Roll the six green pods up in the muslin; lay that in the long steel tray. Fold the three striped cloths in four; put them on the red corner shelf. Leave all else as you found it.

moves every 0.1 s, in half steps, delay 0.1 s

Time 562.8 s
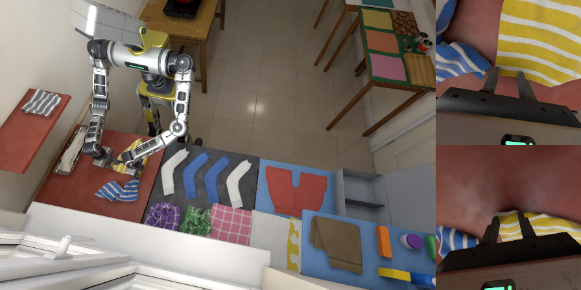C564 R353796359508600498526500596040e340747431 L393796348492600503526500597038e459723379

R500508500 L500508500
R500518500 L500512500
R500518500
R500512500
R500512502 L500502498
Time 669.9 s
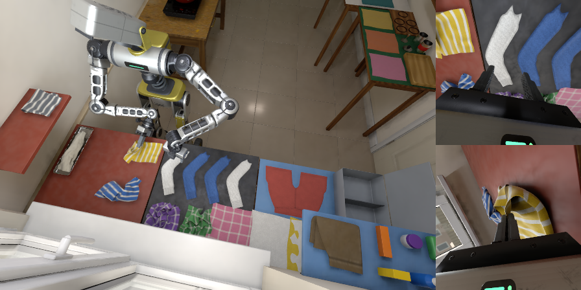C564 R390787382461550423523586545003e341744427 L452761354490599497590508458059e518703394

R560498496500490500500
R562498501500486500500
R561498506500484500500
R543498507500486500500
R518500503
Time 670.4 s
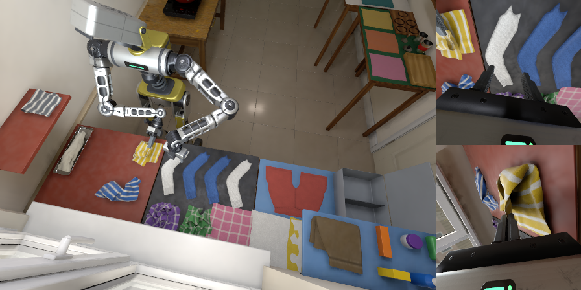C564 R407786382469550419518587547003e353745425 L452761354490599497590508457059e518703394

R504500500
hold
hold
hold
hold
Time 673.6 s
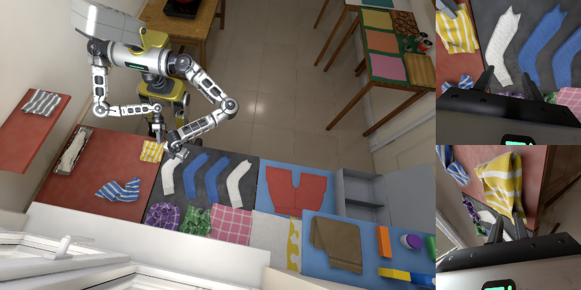C564 R418791392501567426500574567023e350736416 L452761354490599497590508457059e519702394

hold
hold
R500500500
hold
R498500500500502498517 L496502500500502500505
R490498497499512490500 L480510507500512498500
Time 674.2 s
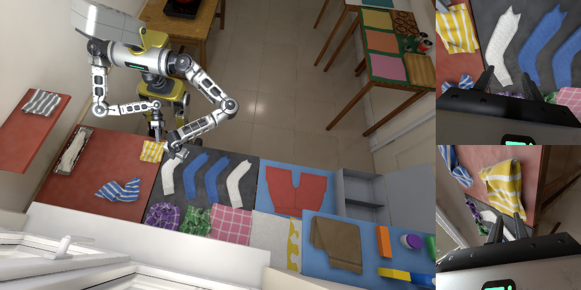C564 R417788394500567426502574567023e349736416 L452761354490599497590508457059e519702394

R484498495497524482500 L463520515502522498504
R480498495494528478500 L455524519504526498500
R480498495494528478500 L455524519504528498500
R484498495494528476500 L455524519502528496500
R486498495494528476500 L455524519502528496505
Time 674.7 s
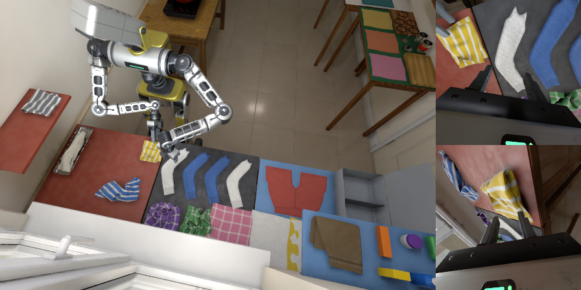C564 R412787393495565424530573561040e346739420 L441766358492600502578507438067e512706389

R486498497494526476500 L455524517502528498500
R486498499494526476500 L457526517502528498500
R488500499494528478500 L457528519502526498500
R488500497494528478500 L459528519502522498500
R488500497494526476500 L461532517500518500500
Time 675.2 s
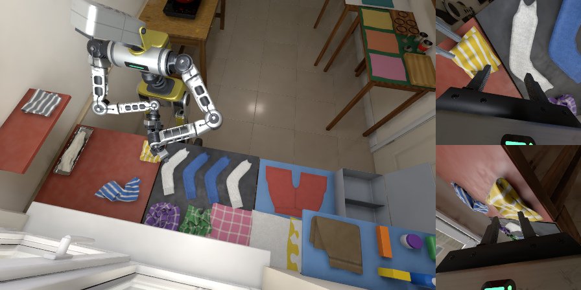C564 R409787392489563423560566545040e344744425 L429774364496600505560507420072e501711383

R488500499494526476500 L461534515500514502500
R488500499494528478500 L463536517500512502500
R488500499492528479500 L465534517500512500500
R488500499492526477500 L473528514500510500500
R486500499494526476500 L481520509
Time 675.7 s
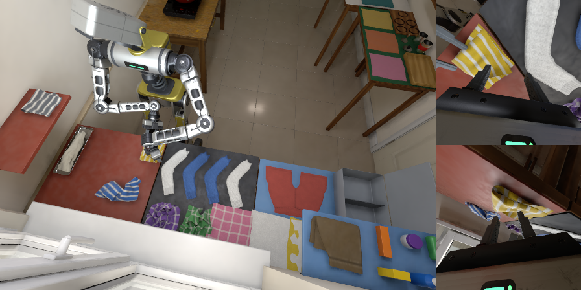C564 R405787392483561423583552523040e343748431 L419783368496600506548507413072e491717381

R488502499494528476500 L490508505498502502500
R488502499494528478500
R486500499494526478500 L500500500500500500500
R486500499494526476500
R488502501494526476500
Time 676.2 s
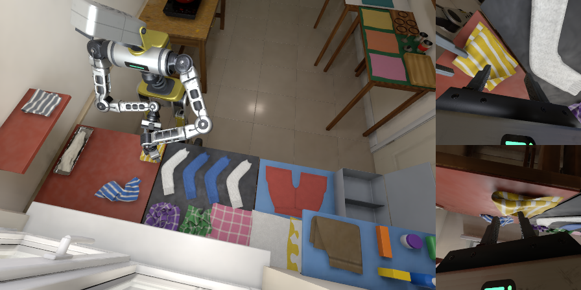C564 R401787392477562425595532497040e342751436 L417785369496600506547507412072e489718381

R488502501494528476500
R488502499494528478500
R488502499494526478500
R488500499494526476500
R488502501494528476500
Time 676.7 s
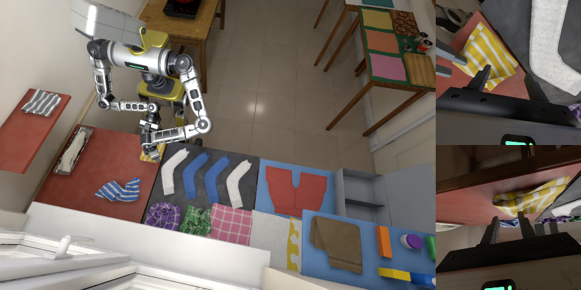C564 R398787392472564429595509471040e343754442 L417785369496600506547507412072e489718381

R488502501494528478500
R488502501494526478500
R488502499492526477500
R488500499494526478500
R492500501497520482500
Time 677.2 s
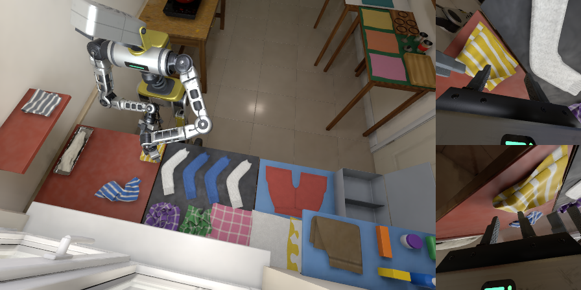C564 R395788391468567433584487447040e343756447 L417785369496600506547507412072e489718381

R496500500497514488500
R496502500498508494500
hold
R500500500
hold
R500498500500500500500
R494496500498504494500
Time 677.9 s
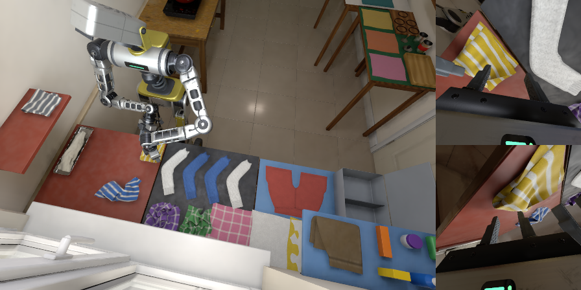C564 R394788392467568435577479440040e343757449 L417785369496600506547507412072e489718381

R488492499497510486500
R482488499494516478500
R478484498494520474500
R476484498494522472500
R474484498492522471500
